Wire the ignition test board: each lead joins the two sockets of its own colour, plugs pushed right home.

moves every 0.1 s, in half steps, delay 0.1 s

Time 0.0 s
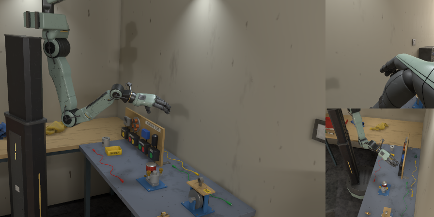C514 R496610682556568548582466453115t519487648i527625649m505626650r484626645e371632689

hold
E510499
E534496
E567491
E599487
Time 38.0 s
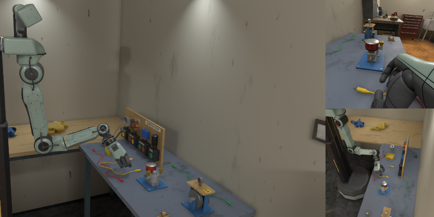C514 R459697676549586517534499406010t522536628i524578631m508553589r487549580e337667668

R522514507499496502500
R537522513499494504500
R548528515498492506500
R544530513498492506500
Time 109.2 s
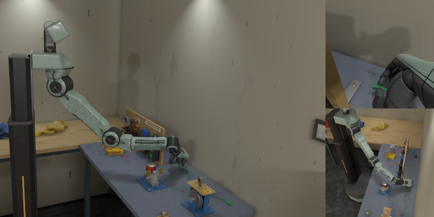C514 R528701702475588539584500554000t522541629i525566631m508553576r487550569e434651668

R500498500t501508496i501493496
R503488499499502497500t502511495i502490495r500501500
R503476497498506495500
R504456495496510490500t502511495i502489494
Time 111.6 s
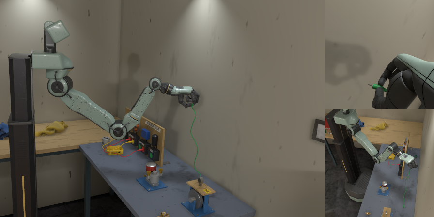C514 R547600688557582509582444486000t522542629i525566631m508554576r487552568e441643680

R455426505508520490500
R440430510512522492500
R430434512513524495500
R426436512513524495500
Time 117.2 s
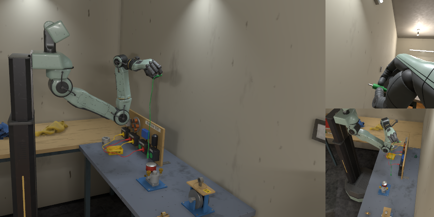C514 R496564694576564493543441431000t523542629i525566631m508554576r487552568e438633716

hold
hold
hold
hold
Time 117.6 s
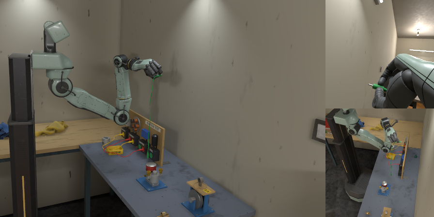C514 R496564694576564493543441431000t523542629i525566631m508554576r487552568e438633716

R501508498502502501500
R499520497502504501500
R498536495504506502500
R497548492507506503500
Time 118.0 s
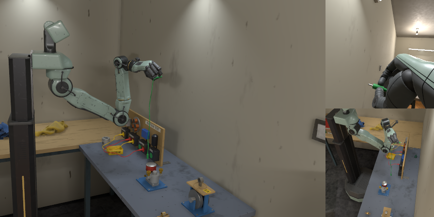C514 R495567693576565493542442430000t523542629i525566631m508554576r487552568e437635716

R496560490509508504500
R496570488510512506500
R495574487508512508500
R490572487506512507500
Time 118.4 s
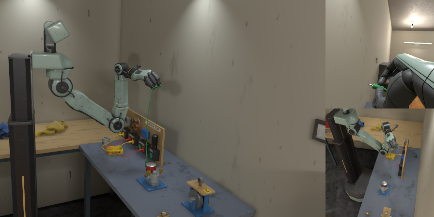C514 R495581691573568492539449423000t523542629i525566631m508554576r487552568e431644713

R481568483502514505500
R476568479497516507500
R469566476490518509500
R461564473486520507500
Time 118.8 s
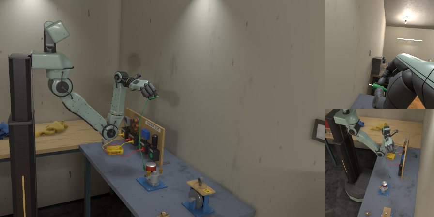C514 R490597686569571484532451419000t523542629i525566631m508554576r487552568e422656709

R458564476484518506500
R456566482482516506500
R450568490483514504500
R447572502484510502500
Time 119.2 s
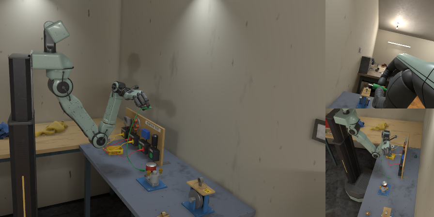C514 R480612681563570466524442422000t523542629i525566631m508554576r487552568e407668705

R443574513483506499500
R440576525486502498500
R441576532491498501500
R447576539496496500500
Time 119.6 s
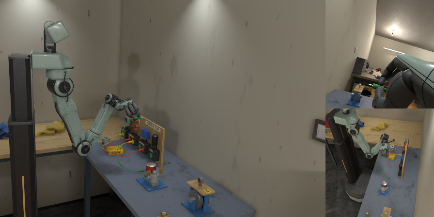C514 R467628684562565457521433429000t523542629i525566631m508554576r487552568e384680696

R455576546503492503500
R460576550510488506500
R464576554514486508500
R468576560517486507500
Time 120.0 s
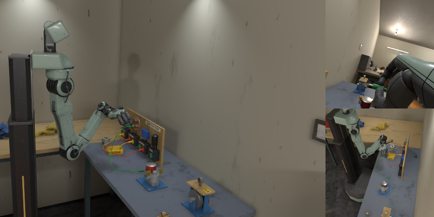C514 R457645694564567463527435429000t523542629i525566631m508554576r487552568e368684687

R474574563518486510500
R479574565517484511500
R485572567517484511500
R489572567517486511500
